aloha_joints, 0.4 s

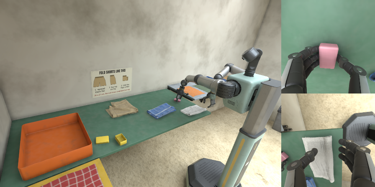R joints 97 27 -107 136 -79 -15 18, 375 -110 93, 18 0 -98, -98 1 -18, 57, tips 0 -38 145, 23 37 147, 0 37 147, -23 36 147. L joints 86 -18 -134 25 -62 27 85, 696 2 21, 15 7 -99, -50 86 -1, 41, tips 0 29 145, 23 -30 146, 0 -30 147, -23 -30 147. Torso joints 725. Base. Camera -435 1313 830, 76 -51 -42, -53 -84 7
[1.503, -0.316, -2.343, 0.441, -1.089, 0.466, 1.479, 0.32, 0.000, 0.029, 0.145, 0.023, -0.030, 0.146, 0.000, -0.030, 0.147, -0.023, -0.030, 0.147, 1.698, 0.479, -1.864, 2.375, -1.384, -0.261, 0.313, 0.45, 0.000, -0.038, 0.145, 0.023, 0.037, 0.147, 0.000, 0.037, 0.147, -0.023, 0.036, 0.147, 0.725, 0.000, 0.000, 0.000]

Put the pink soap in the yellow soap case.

[1.535, -0.285, -2.289, 0.504, -1.114, 0.421, 1.476, 0.21, 0.000, 0.014, 0.140, 0.023, -0.021, 0.144, 0.000, -0.020, 0.145, -0.023, -0.020, 0.145, 1.698, 0.479, -1.864, 2.376, -1.384, -0.261, 0.314, 0.46, 0.000, -0.038, 0.145, 0.023, 0.036, 0.147, 0.000, 0.037, 0.147, -0.023, 0.037, 0.147, 0.725, 0.000, 0.000, 0.000]
